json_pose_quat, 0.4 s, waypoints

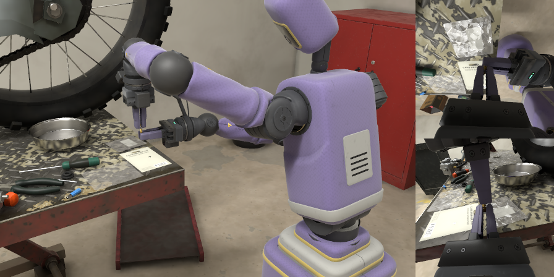R 361 331 31, 14 99 0, 99 -14 0, 5. L 367 338 63, 0 -1 -100, -13 -99 0, 4. Camera -538 761 447, 75 -52 -39, -56 -83 2
{"right": {"position": [0.361, 0.331, 0.031], "rotation": [0.466, -0.534, -0.464, -0.532], "gripper": 0.005}, "left": {"position": [0.367, 0.338, 0.063], "rotation": [0.002, 0.998, -0.067, 0.001], "gripper": 0.004}}

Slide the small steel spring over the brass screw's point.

{"right": {"position": [0.360, 0.332, 0.031], "rotation": [0.466, -0.532, -0.465, -0.533], "gripper": 0.004}, "left": {"position": [0.367, 0.338, 0.061], "rotation": [-0.001, 0.997, -0.071, -0.001], "gripper": 0.005}}
